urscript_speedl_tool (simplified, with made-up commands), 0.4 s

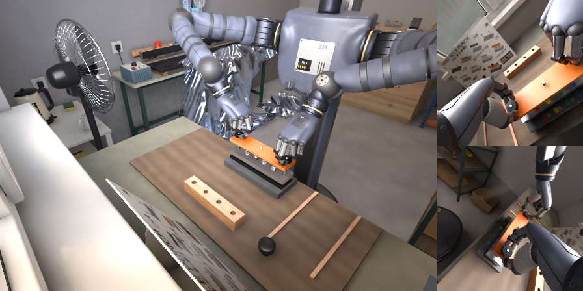R 62 460 741, 0 100 1, 78 1 -62, 21, tips 14 28 124, 24 66 125, 6 64 124, -10 40 59, -21 40 54. L 192 461 607, 0 100 -1, 77 0 64, 21, tips 16 -29 124, 23 -65 125, 5 -65 125, -10 -40 59, -21 -40 54. Base. Camera 596, -1 57 82, 100 1 0

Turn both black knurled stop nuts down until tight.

right: speedl(in_tool([0.004, -0.001, 0.000, 0.00, 0.00, 1.05]), a=5)
right: rq_move(236)
right: set_thumb([0.000, -0.011, 0.005])
right: set_index([0.002, 0.004, 0.000])
right: set_middle([0.000, 0.006, 0.002])
right: set_ring([0.000, 0.003, -0.005])
right: set_little([-0.001, 0.002, -0.003])
left: speedl(in_tool([-0.002, 0.004, 0.002, -0.01, 0.00, 1.05]), a=5)
left: rq_move(238)
left: set_thumb([-0.005, 0.015, 0.008])
left: set_index([0.000, -0.006, 0.003])
left: set_middle([0.002, -0.005, 0.002])
left: set_ring([-0.001, -0.002, -0.002])
left: set_little([-0.001, -0.003, -0.006])
set_base([0.000, 0.000, 0.000])
